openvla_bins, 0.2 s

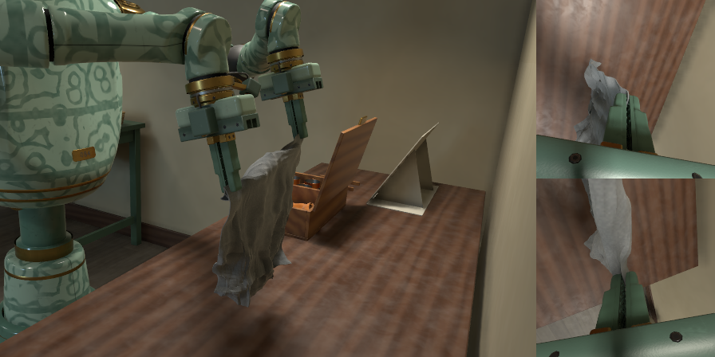R -55 7 677, 19 97 14, 87 -11 -48, 3. L 61 -88 882, 20 97 13, 87 -12 -47, 2. Base. Camera 516, 7 -96 -28

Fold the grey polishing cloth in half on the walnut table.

128 128 128 128 128 128 11 128 128 128 128 128 128 3 128 128 128
